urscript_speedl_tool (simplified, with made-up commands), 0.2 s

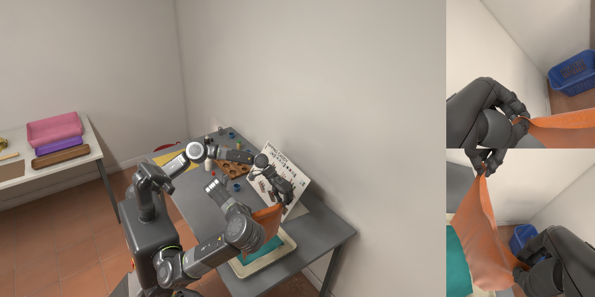R 60 978 816, 4 100 -1, 96 -4 -27, 0, tips 16 47 121, 21 57 125, 4 54 124, -13 52 121, -27 54 109. L 250 980 926, 16 98 -16, -72 22 66, 0, tips 15 -45 122, 22 -55 125, 4 -55 123, -12 -52 122, -28 -55 109. Base. Camera 1281, -1 58 81, 100 2 0

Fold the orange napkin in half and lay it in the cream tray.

right: speedl(in_tool([0.001, -0.002, 0.000, 0.00, 0.00, 0.00]), a=5)
right: rq_move(255)
right: set_thumb([0.000, 0.000, 0.000])
right: set_index([0.000, 0.000, 0.000])
right: set_middle([0.000, 0.000, 0.000])
right: set_ring([0.000, 0.000, 0.000])
right: set_little([0.000, 0.000, 0.000])
left: speedl(in_tool([0.000, 0.000, 0.000, 0.00, 0.00, 0.00]), a=5)
left: rq_move(255)
left: set_thumb([0.000, 0.000, 0.000])
left: set_index([0.000, 0.000, 0.000])
left: set_middle([0.000, 0.000, 0.000])
left: set_ring([0.000, 0.000, 0.000])
left: set_little([0.000, 0.000, 0.000])
set_base([0.000, 0.000, 0.00])
